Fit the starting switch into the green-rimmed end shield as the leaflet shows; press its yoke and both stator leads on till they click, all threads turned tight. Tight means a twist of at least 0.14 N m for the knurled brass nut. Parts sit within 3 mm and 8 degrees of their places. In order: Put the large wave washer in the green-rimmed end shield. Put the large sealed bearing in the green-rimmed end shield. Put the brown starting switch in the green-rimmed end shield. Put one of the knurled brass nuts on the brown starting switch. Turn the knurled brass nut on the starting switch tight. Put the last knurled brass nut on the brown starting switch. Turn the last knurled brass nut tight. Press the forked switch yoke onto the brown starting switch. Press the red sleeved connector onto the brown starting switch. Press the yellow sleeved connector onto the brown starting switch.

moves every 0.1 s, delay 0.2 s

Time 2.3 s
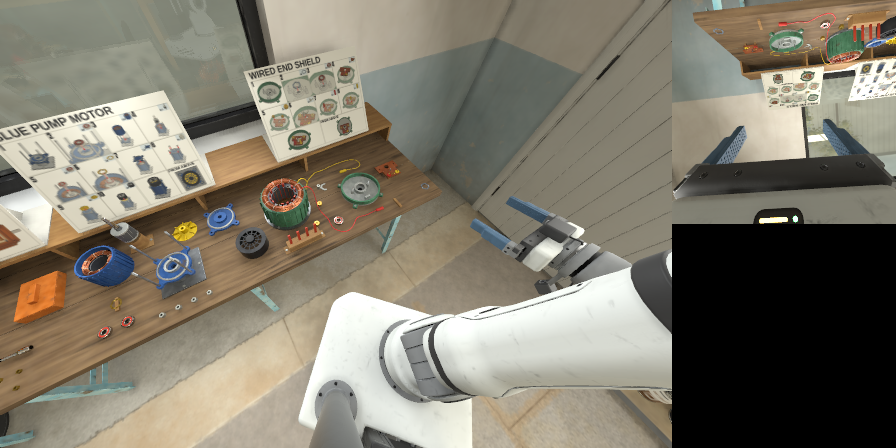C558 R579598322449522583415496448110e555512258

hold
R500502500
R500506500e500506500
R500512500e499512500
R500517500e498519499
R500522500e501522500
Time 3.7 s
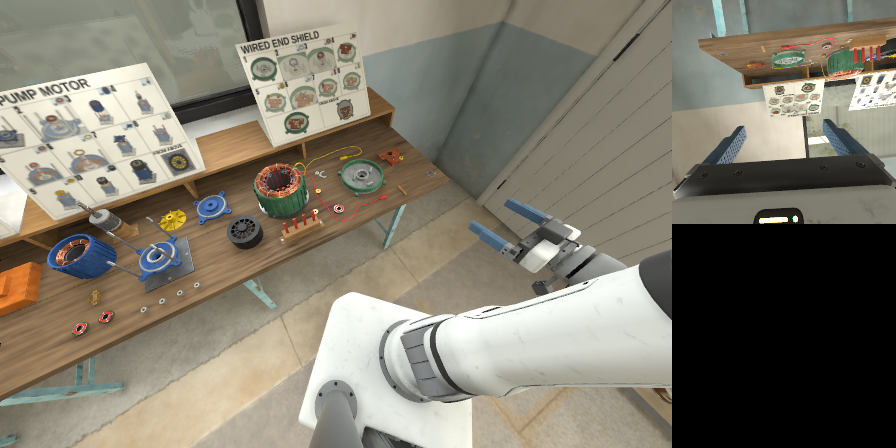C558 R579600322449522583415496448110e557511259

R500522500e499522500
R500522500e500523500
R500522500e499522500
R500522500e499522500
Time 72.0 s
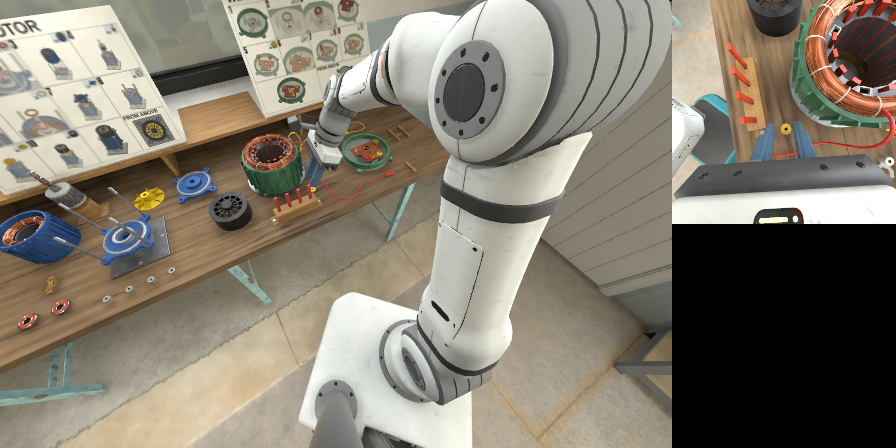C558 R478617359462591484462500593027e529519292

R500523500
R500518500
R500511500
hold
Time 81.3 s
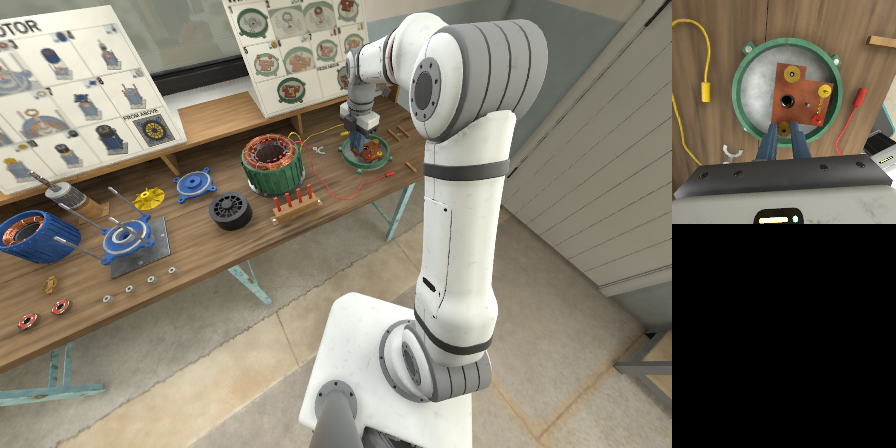C558 R512619396500600500559500419018e531529311

R501501501501556500500
R502501501500557499500
R502501500500557499500
R501501500501556499500
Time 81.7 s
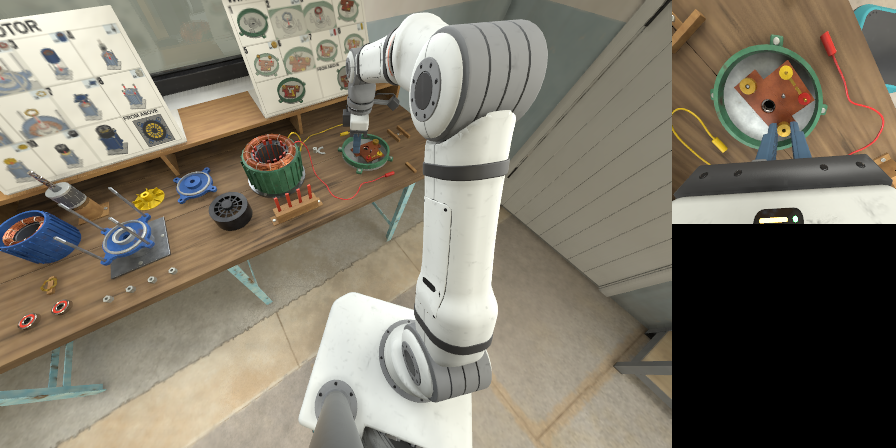C558 R512619396500600500486500401018e531530312

R501501500501556499500
R501501500501553499510
R501501500500535500507
hold
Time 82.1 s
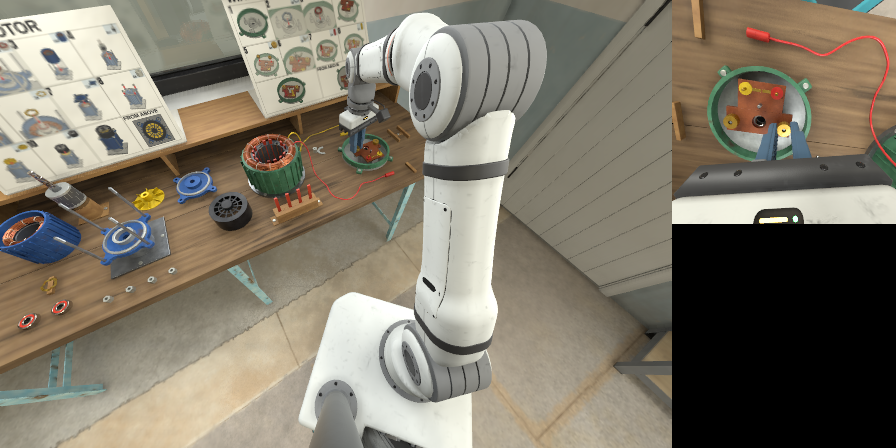C558 R512619396500600500421500439018e531530312

hold
R500499500501496499500
R500499500500477500500
R500499500500456500500
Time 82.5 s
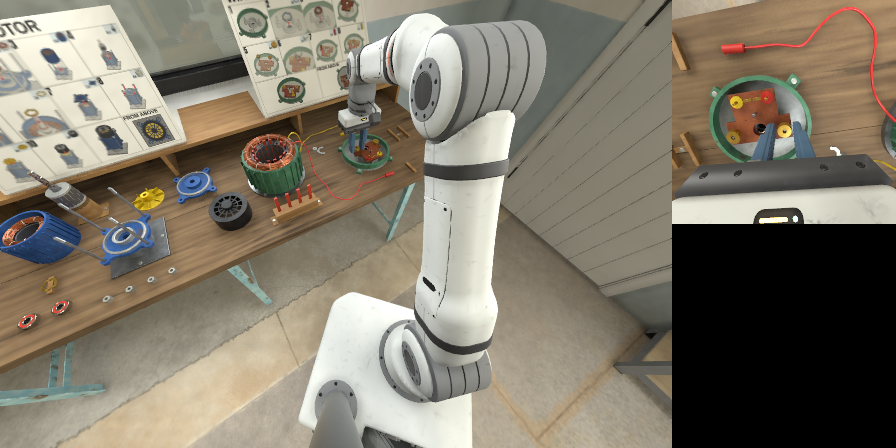C558 R512619396500600499410500457025e531530312

R500500500500443500500
R500500499500440500500
R500500499499439500500
R500500500499440500500
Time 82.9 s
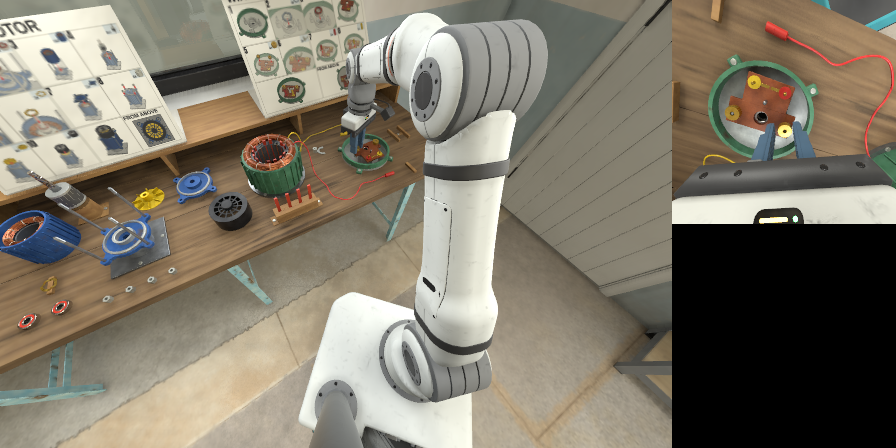C558 R512619396500600500450500413025e531530312

R500499500499440500500
R500499500500440500500
R500500500500440500500
R500500500499440500500
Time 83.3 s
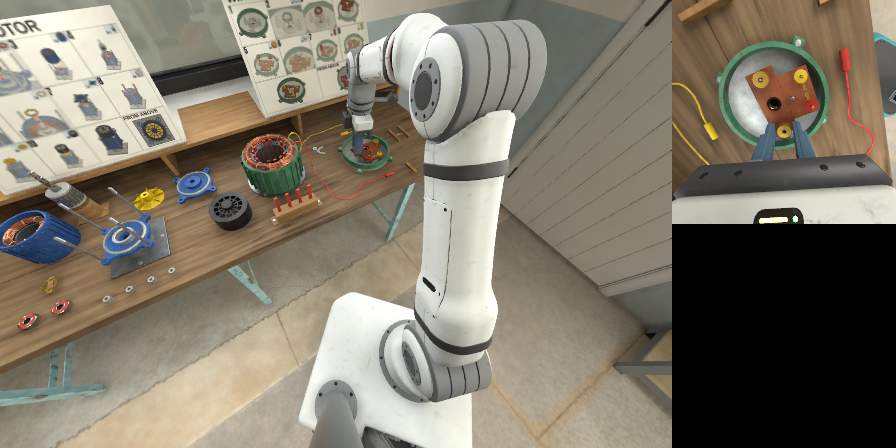C558 R512619396501600500531500405025e531530312

R500500500499440500500
R500500500499440500500
R500500499499440500500
R500499500499440500500
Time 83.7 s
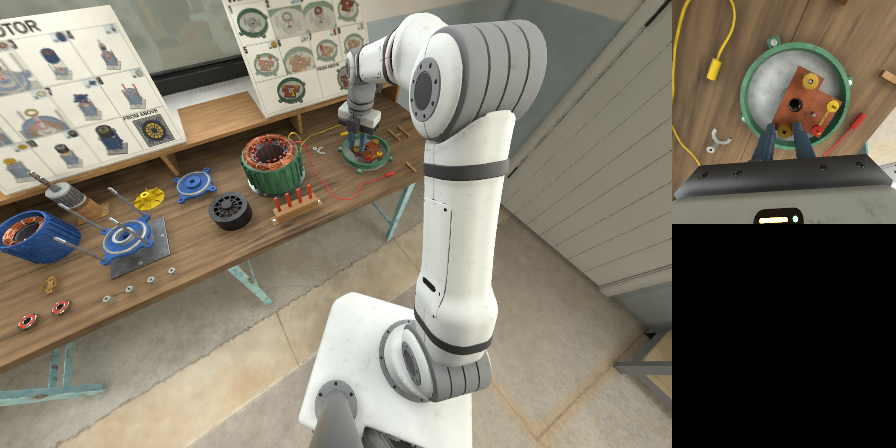C558 R512619396501600500591500459025e531530311

R500499500499440501500
R501499500500440501500
R500500500500439500500
R500500500500439500500
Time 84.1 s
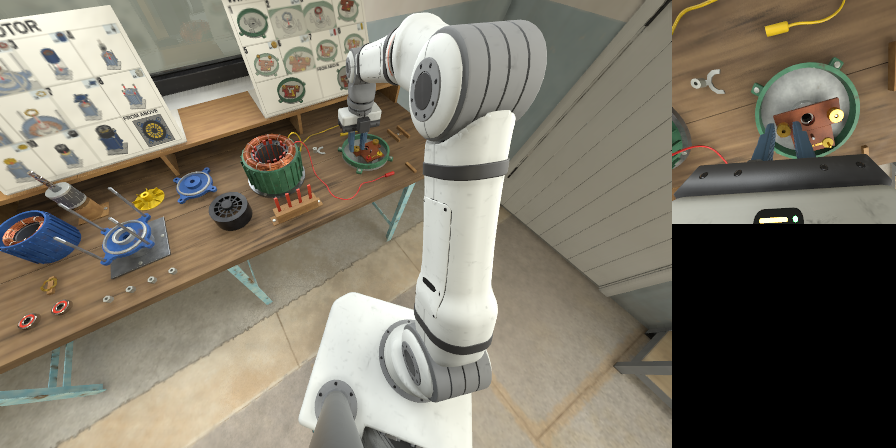C558 R512619396500600499592500539025e531530312

R500500500499440500500
R500500500499440500500
R500500500500440500500
R500500499500440500500
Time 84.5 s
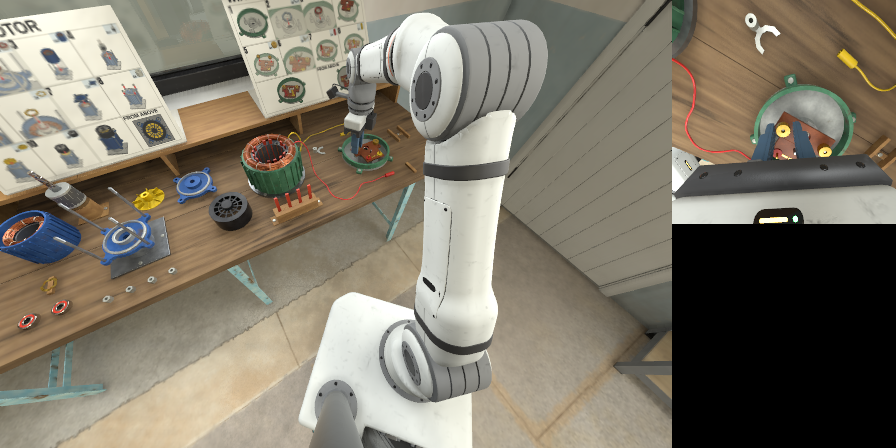C558 R512619396500600500532500595025e531530312

R500499499500440500500
R500499500499440500500
R500500500499440500500
R500500500500440500500
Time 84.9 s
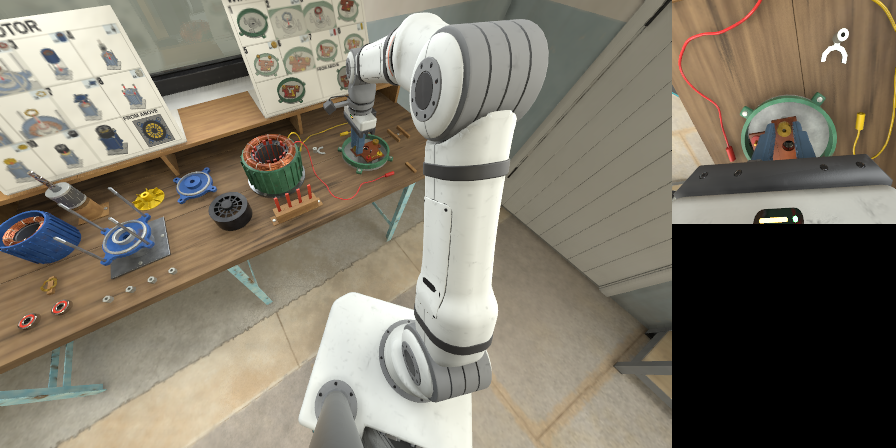C558 R512619396501600500451500587025e531529311

R500499500500440501500
R500499500500444501500
R501500500499463500500
R500500500500484500500
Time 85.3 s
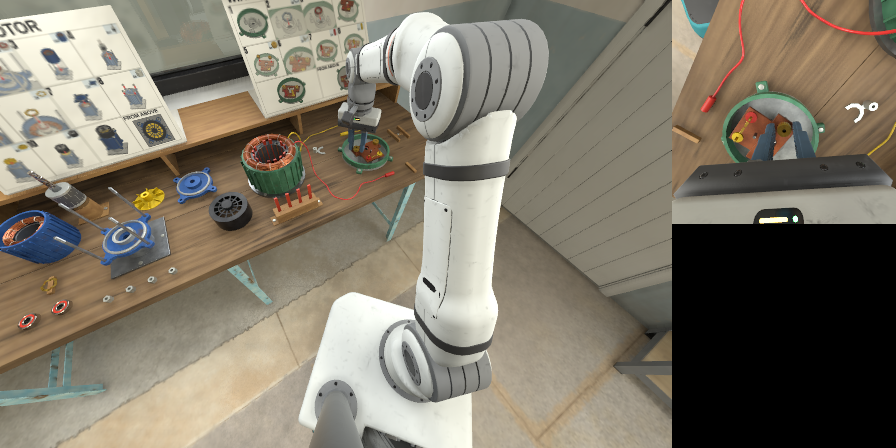C558 R512619396500600500403500523025e531529311

hold
R500500500500500500475
hold
hold
hold
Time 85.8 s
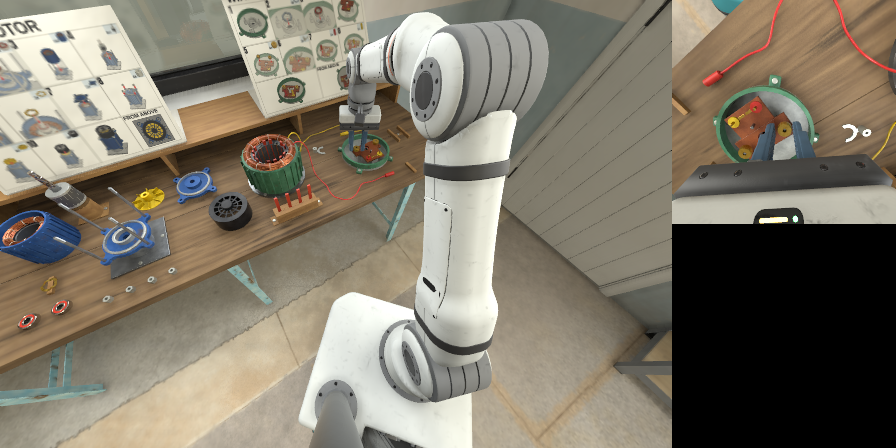C558 R512619396500600500400500500025e531529311

hold
hold
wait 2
R501500500500523500500
R501500500501547500500
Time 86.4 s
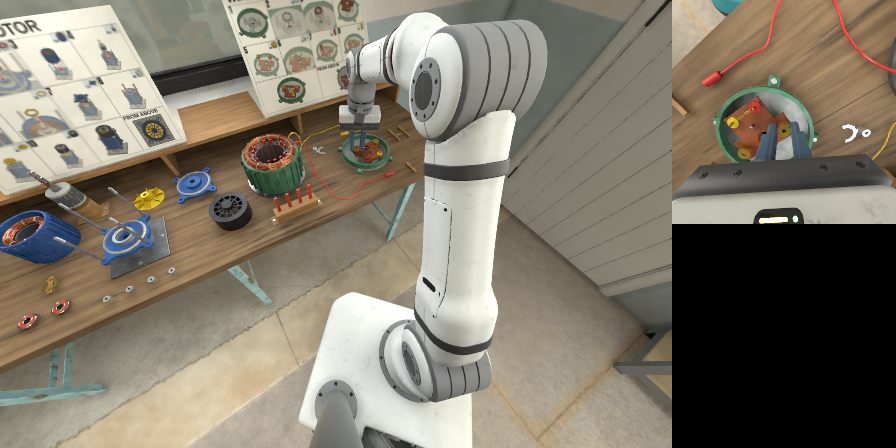C558 R512619396500600500400500500019e531530312

R501500500501560500500
R501500500501560499500
R501500500500560499500
R500500500500560500500
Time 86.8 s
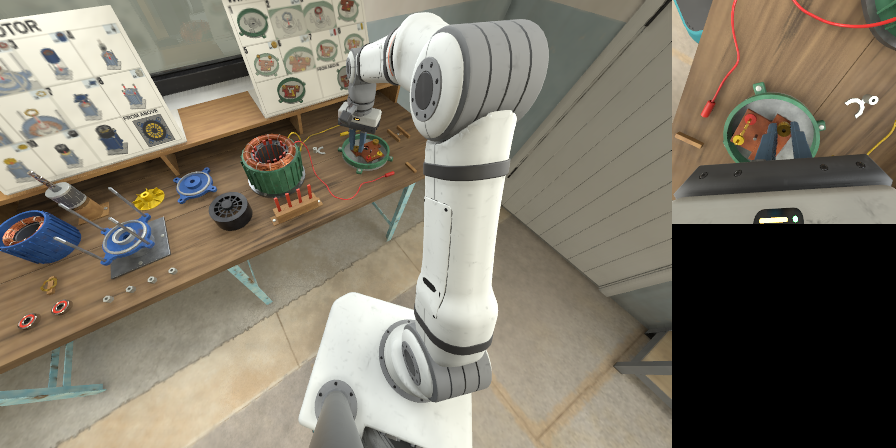C558 R512619396500600500413500549019e531529311

R500500500500560500500
R500500500500560500500
R500500500501560499500
R500500500501561499500
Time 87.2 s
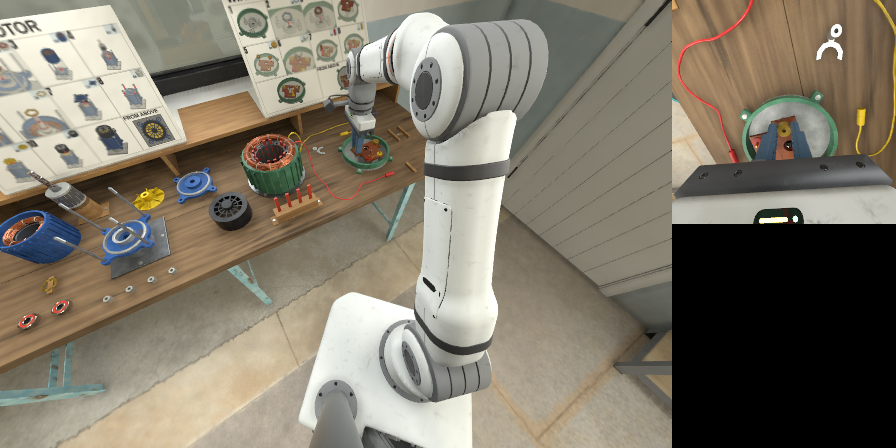C558 R512619396500600500477500597019e531529312

R500500500501560500500
R500500500501560500500
R500500500501560500500
R501500501500560500500
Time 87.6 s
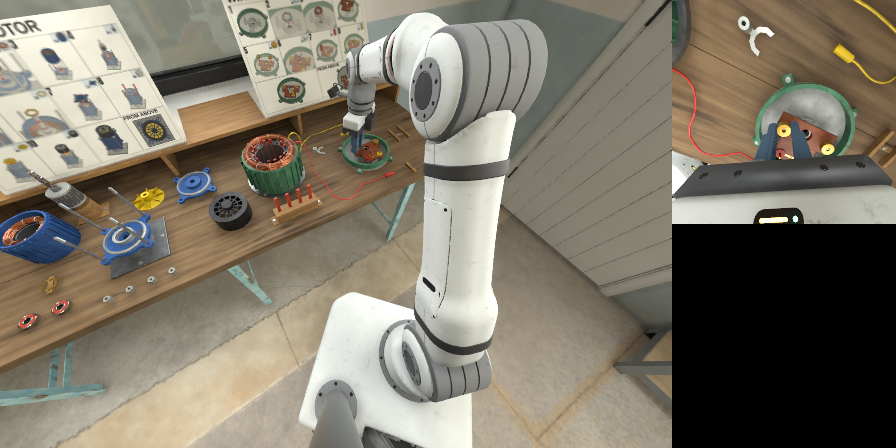C558 R512619396501600500557500582019e531529311

R501500501501560500500
R501500501501561499500
R501500501501561499500
R501500501501560499500
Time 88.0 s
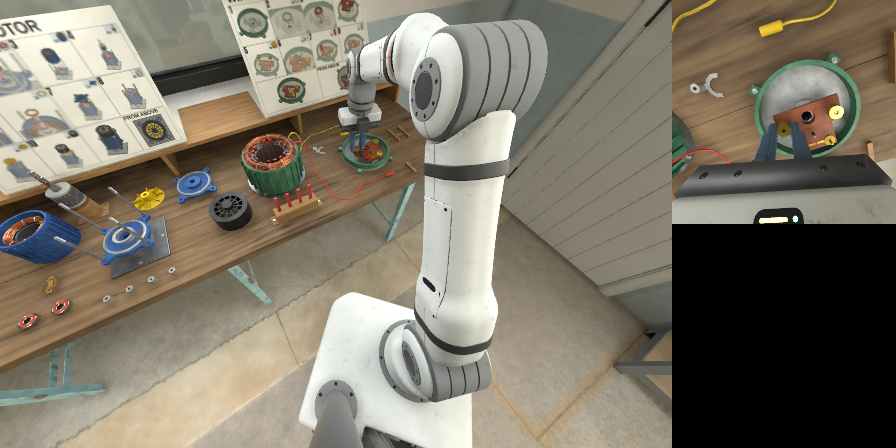C558 R512619396500600500599500513019e531529312

R501500501501560500500
R501500501501560500500
R501500500501560500500
R501500500501560499500
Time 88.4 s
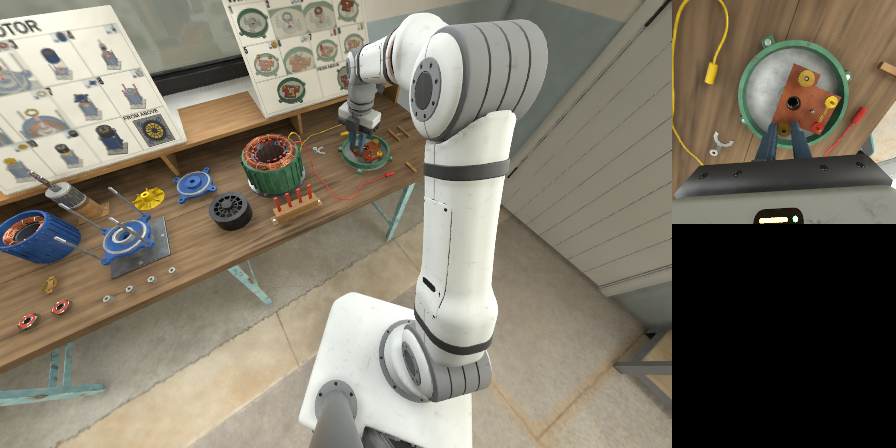C558 R512619396500600500576500435019e531529312

R501500500500560499500
R502500500500560500500
R502500500501561500500
R502500500501561499500
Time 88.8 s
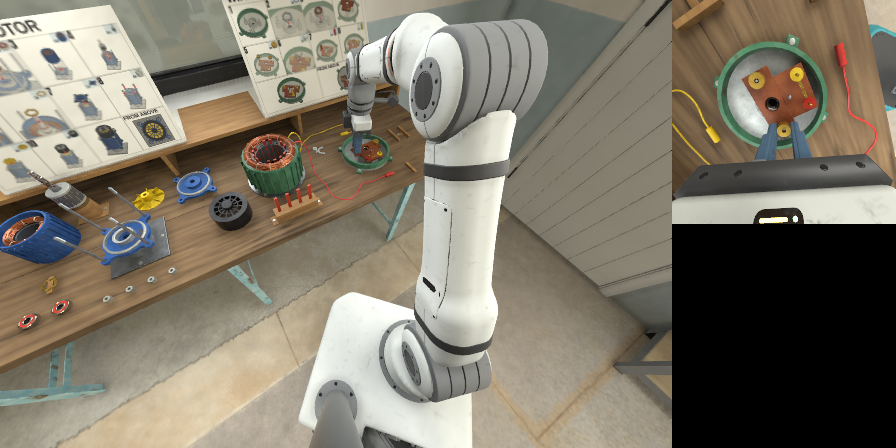C558 R512619396500600500504500400019e531529311

R502500500500560499500
R501500500500556499510
R501500500500537499506
R501500500500516500500
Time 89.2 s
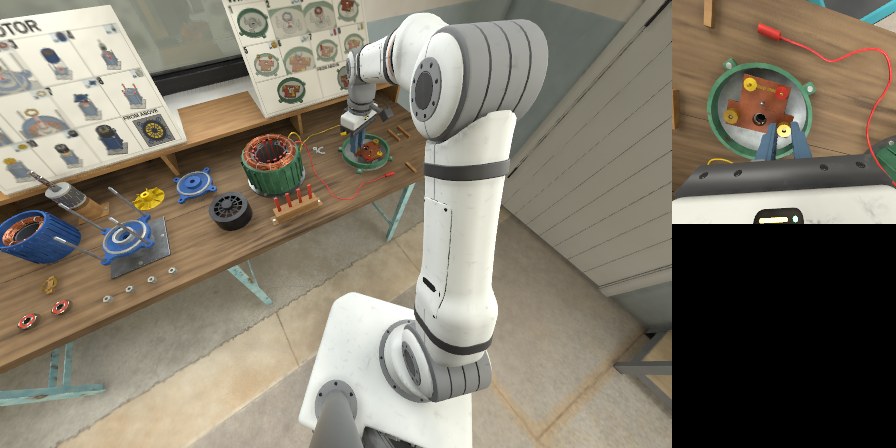C558 R512619396500600500428500430019e531529311

hold
R500499499500496500500
R500499499500476499500
R500500500500455500500
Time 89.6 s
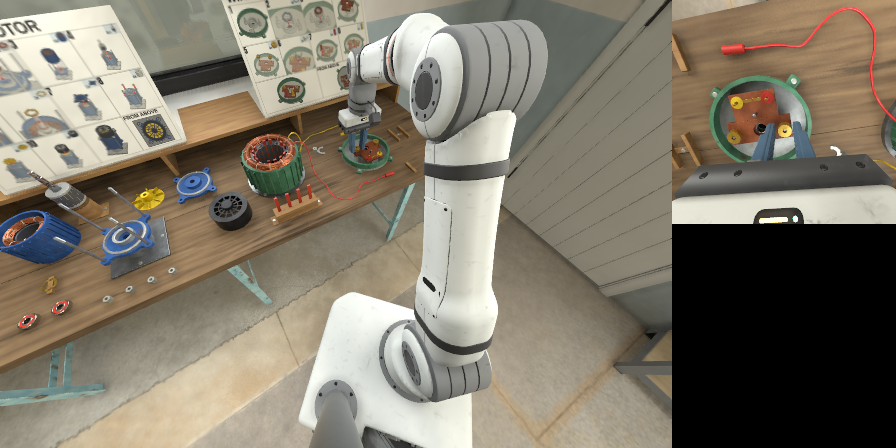C558 R512619396500600500409500458025e531530312

R500500500500443500500
R500500500500440500500
R500499500500440500500
R500500500499440500500
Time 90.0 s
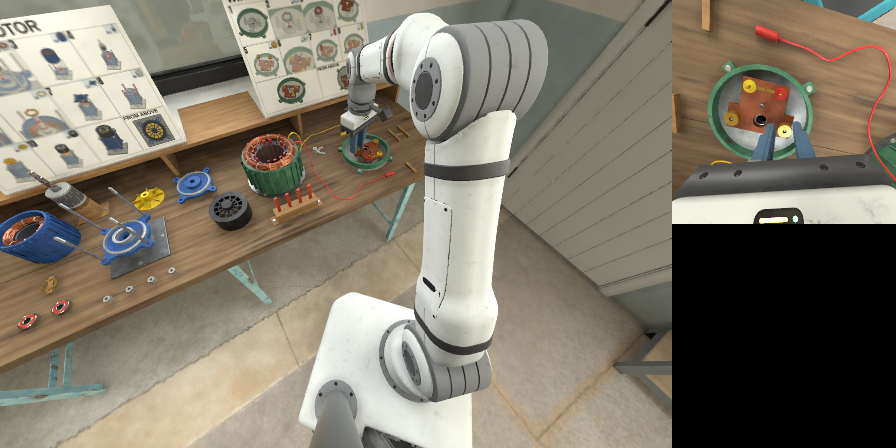C558 R512619396500600500441500419025e531529311

R500500500499440500500
R500500500499440500500
R500500500499440500500
R500500500499440500500
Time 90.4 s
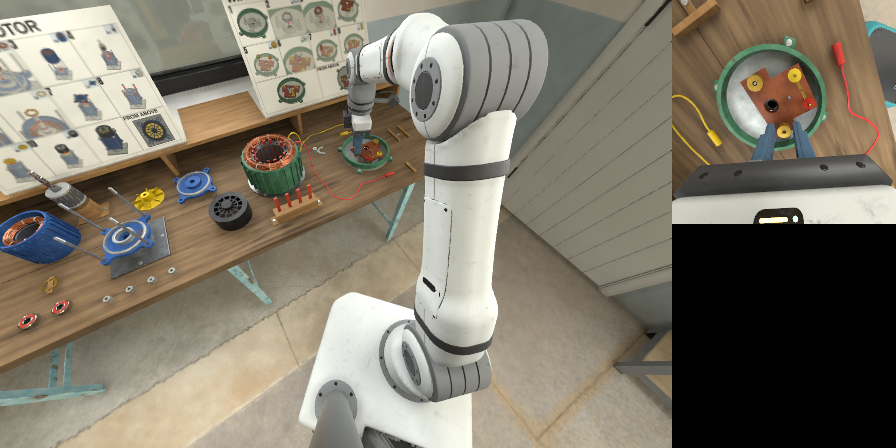C558 R512619396501600500520500402025e531529311

R500500500499439500500
R500499500500440501500
R500500500500440501500
R500500499499440500500
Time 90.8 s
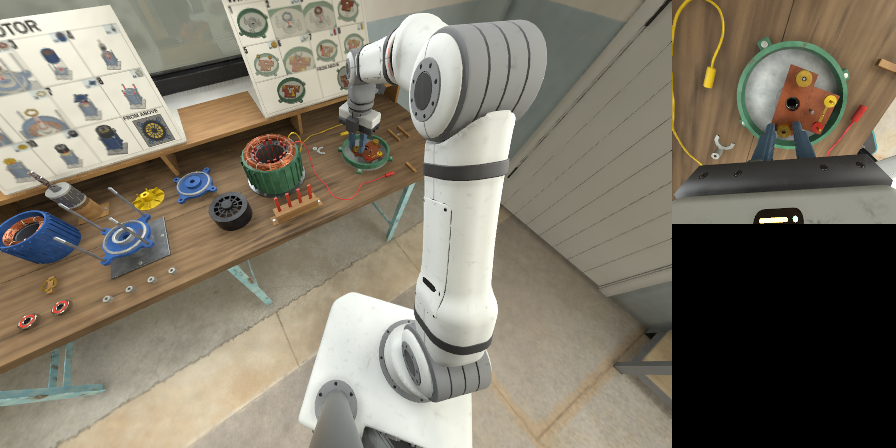C558 R512619396501600500586499449025e531530312

R500500499499440500500
R500499500500440500500
R500499500500440500500
R500500500500440500500
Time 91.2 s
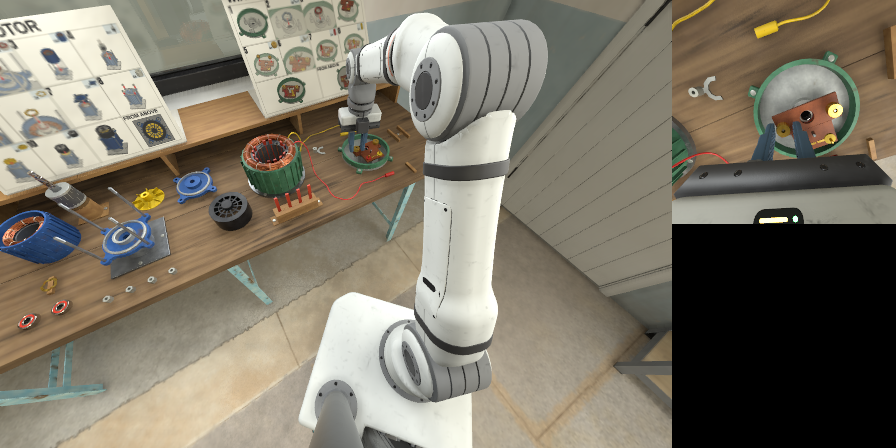C558 R512619396500600500595500530025e531529311

R500500500499440500500
R501500500499440500500
R500500500500439500500
R500500500500439500500
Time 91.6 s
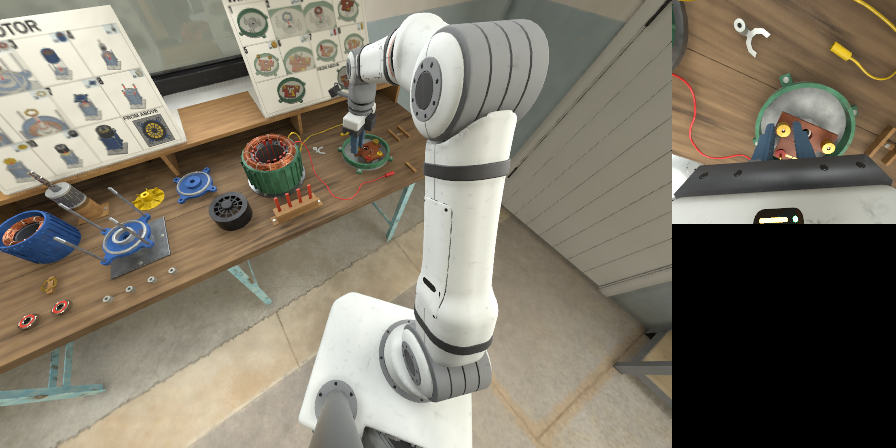C558 R512619396500600500542500591025e531529311

R500499500500440500500
R500499500499440500500
R500500500499440500500
R500500500500440500500
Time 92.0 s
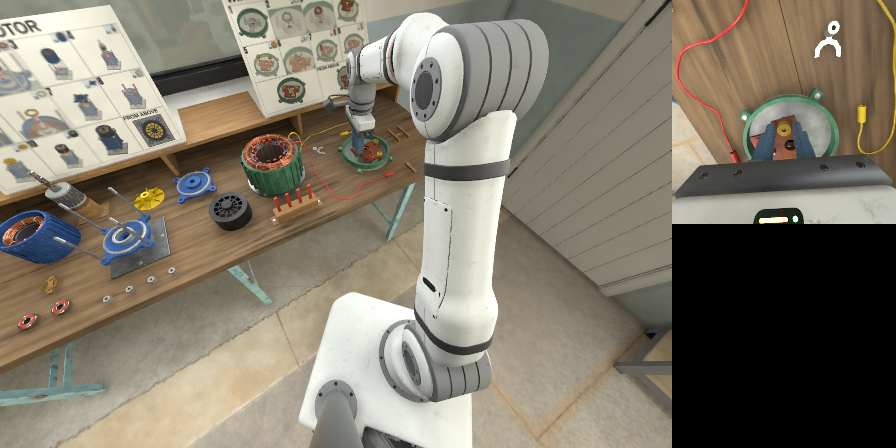C558 R512619396500600500461500592025e531529311

R500500500500440501500
R500500499500444500500
R500500500499463500500
R499500500500484500500
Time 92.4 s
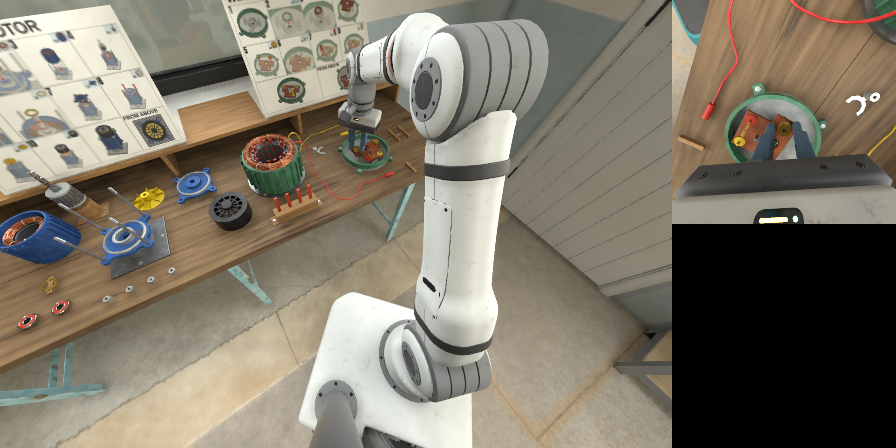C558 R512619396500600500406500533025e531529311

hold
R500500500500500500475
hold
hold
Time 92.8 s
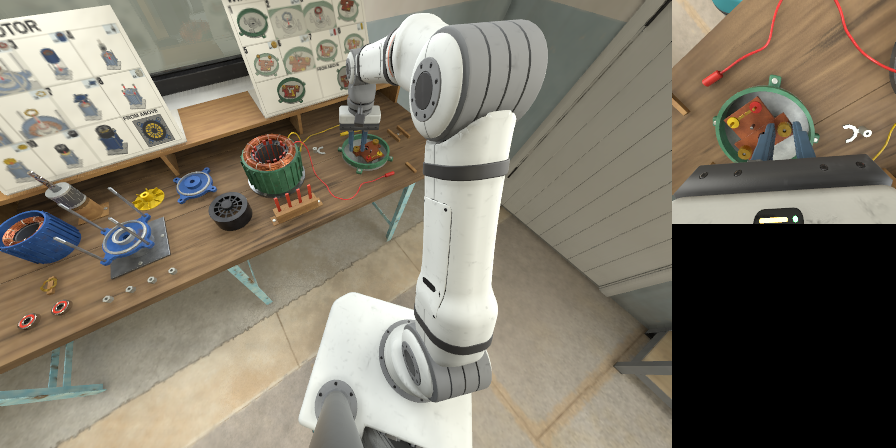C558 R512619396500600500400500500025e531529311

hold
hold
hold
R501499499500524500500
R501500499501547500500
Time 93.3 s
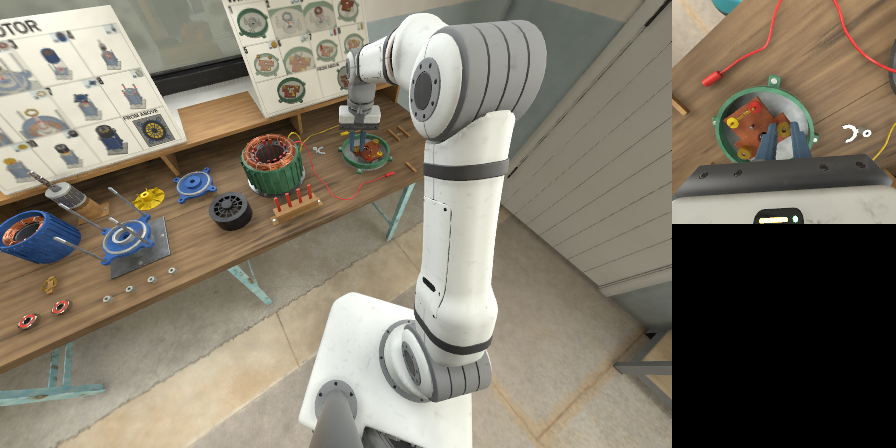C558 R512619396500600500400500500019e531530312

R501500499501559500500
R501500499500560500500
R501500500500561500500
R501500500500561500500
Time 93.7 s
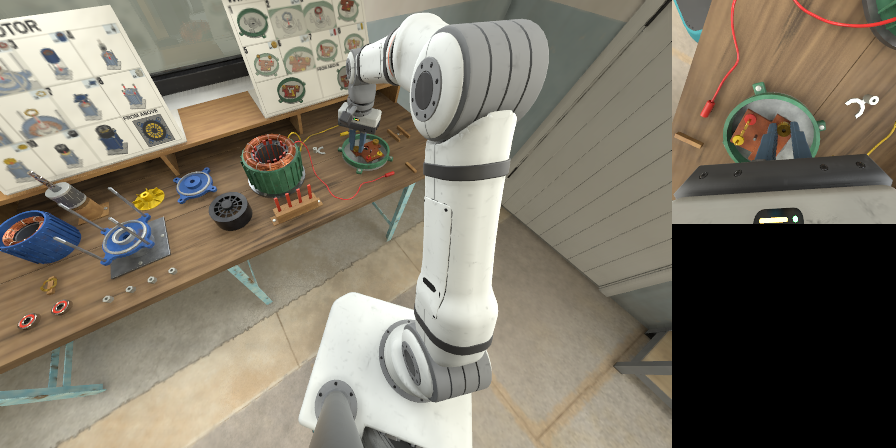C558 R512619396500600500412500548019e531529311

R501500500500560499500
R501500500500560499500
R501500500500561499500
R500499500501561500500
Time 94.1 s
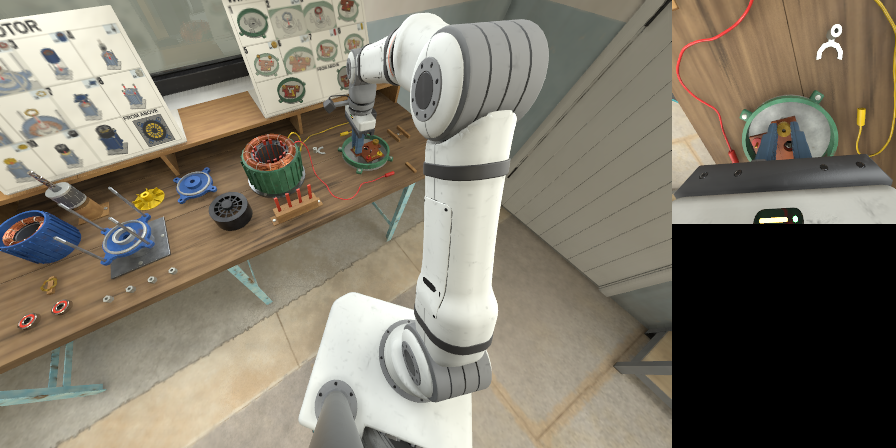C558 R512619396500600500477500597019e531529312

R500500500501560500500
R501500500501560500500
R501500500500560499500
R501500501500560499500
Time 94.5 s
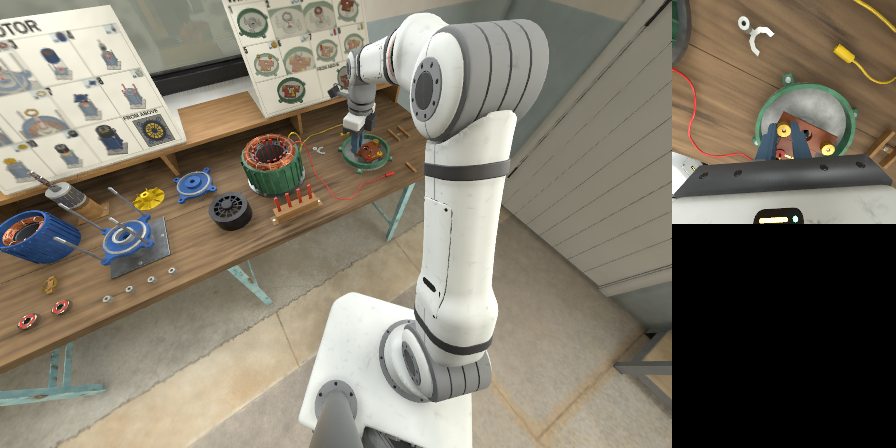C558 R512619396500600500557500582018e531529311

R501500501500560499500
R501500501501561499500
R501500501501561499500
R501500500501560500500
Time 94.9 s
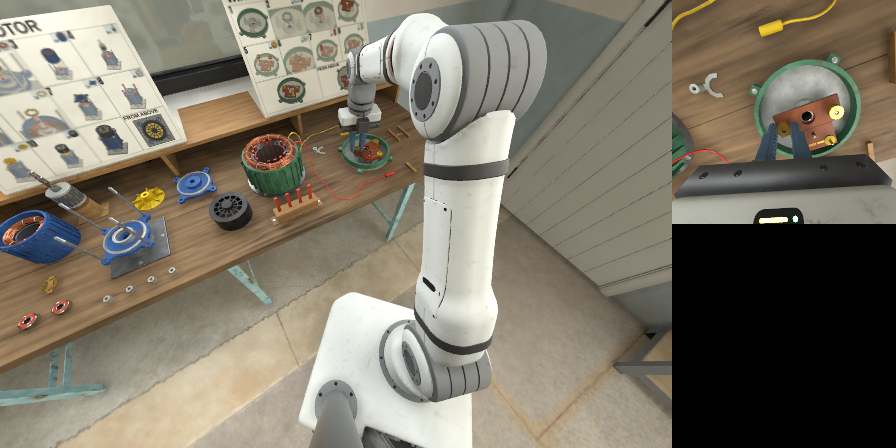C558 R512619396500600499599500513018e531530312

R501500500501560500500
R501500500501560499500
R501500500501560499500
R501499500501560500500
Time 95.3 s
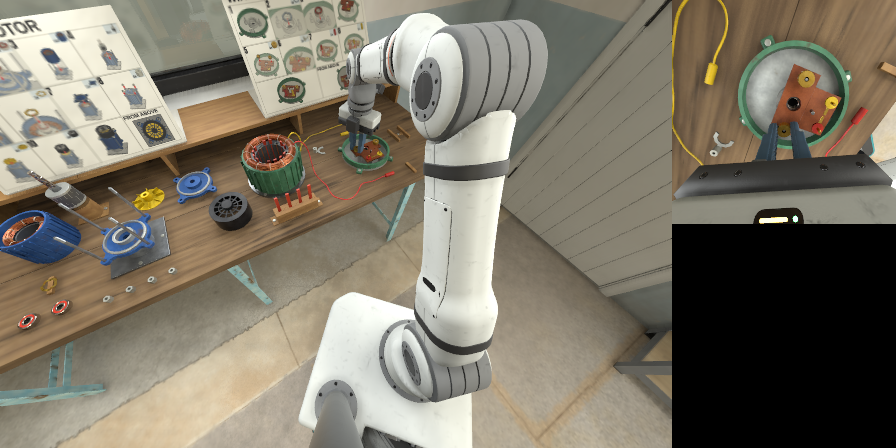C558 R512619396500600500576500435018e531530312

R501500500501560500500
R501500500500560500500
R501499500500560499500
R501499500500561499500
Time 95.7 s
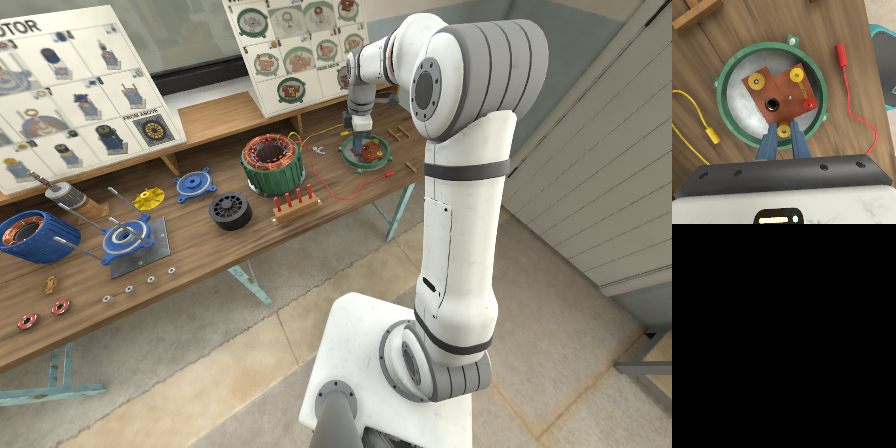C558 R512619396500600500503500400018e531529311

R501499500501561499500
R501500500501556499510
R501499500501537499507
hold
